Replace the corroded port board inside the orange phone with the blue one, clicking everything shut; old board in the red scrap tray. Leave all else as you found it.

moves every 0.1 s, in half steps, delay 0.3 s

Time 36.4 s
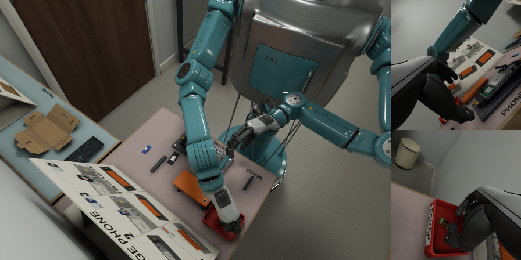C554 R523676304503600493546492411009t518530606i518564607m506543574e501632398 L535663355445573460559568543072t515497624i521410625m504410626e629633335

R426484576469500516500
R428482576469500516500
R428484576469498516500
R429488573475496514500
R429492568484494512500
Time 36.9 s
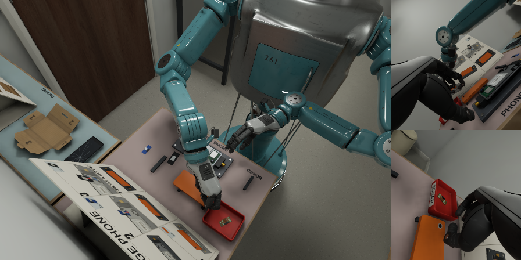C554 R510672316489597481547488412009t518530606i518564607m506543574e482638417 L535663355444573460559568543072t515497624i521410625m504410626e629632335

R432498562497488505500
R438506557514480498500
R440512553524476495500
R440512550527476492500
R441512551527476492500
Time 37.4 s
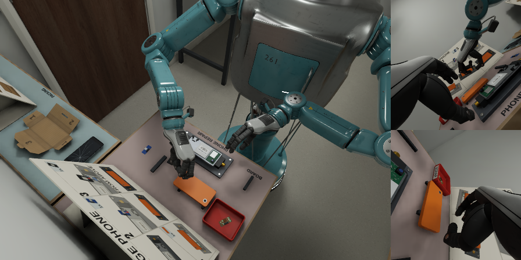C554 R490668334478589460552475418009t518530606i518564607m506543574e468639443 L535663355444573460559568543072t515497624i521410625m504410626e629633335

R441512551527474492500
R443512550529474491500
R443512550527474492500
R447514549526476493500
R452516542524478495500
